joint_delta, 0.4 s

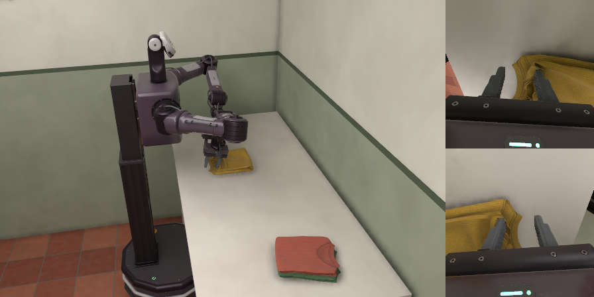R joints 95 38 -111 131 -63 5 92, 266 -68 43, -23 18 -95, -97 0 24, 46. L joints 96 36 -111 128 -63 7 91, 278 63 44, -23 -18 -96, 97 0 -24, 46. Torso joints 682. Base. Camera 66 -1735 1087, 13 86 -49, 99 -17 -2

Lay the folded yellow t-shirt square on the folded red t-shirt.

R488505502494506528493500 L488502503495502531499500 B500500500
